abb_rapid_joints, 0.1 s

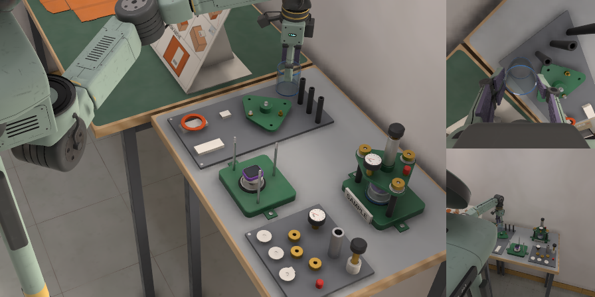R joints -41 100 81 67 -96 -102 12, 845 75 77, 0 0 -100, -63 -78 0, 58. Torso joints 591. Base. Camera 64 -927 1005, 37 62 -69, 86 -50 1
MoveAbsJ [-40.7,99.7,81.3,66.7,-95.6,-101.9,11.8], vmax, fine, tool0;
g_MoveTo 57.9;
Set_torso [590.5];
Set_base [0.0,0.0,0.0];

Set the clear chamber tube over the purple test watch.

MoveAbsJ [-39.7,103.0,81.0,64.1,-98.0,-103.8,12.9], vmax, fine, tool0;
g_MoveTo 54.6;
